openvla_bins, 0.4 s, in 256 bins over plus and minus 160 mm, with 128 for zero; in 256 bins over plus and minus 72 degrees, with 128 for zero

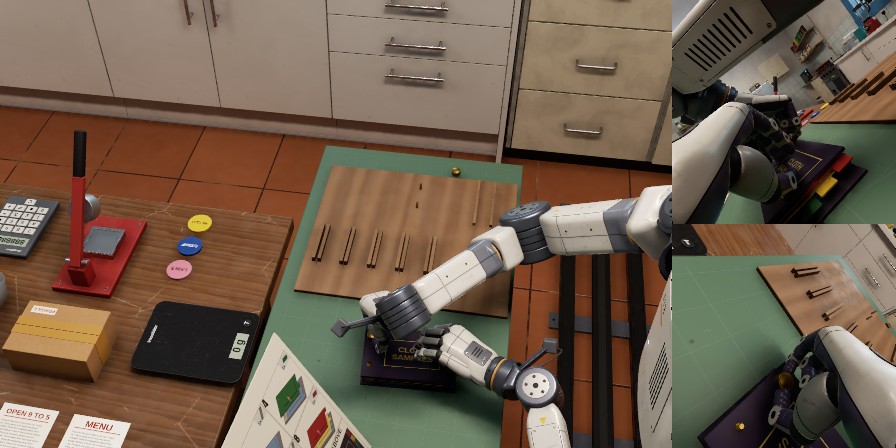R 72 212 1596, 3 71 71, -27 -67 69, 6, tips 17 32 106, 19 62 107, 6 45 63, -10 43 56, -22 41 51. L 173 225 1543, -54 22 82, 59 79 17, 14, tips 14 -33 123, 21 -62 126, 4 -62 125, -12 -63 122, -28 -65 109. Base. Camera 1304, -4 -71 -71

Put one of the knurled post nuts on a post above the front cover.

128 128 128 129 148 149 0 128 128 128 128 128 128 128 128 128 128 128 128 128 128 128 128 128 128 128 128 128 110 128 128 128 128 128 128 128 128 128 128 128 128 128 128 128 128 128 128
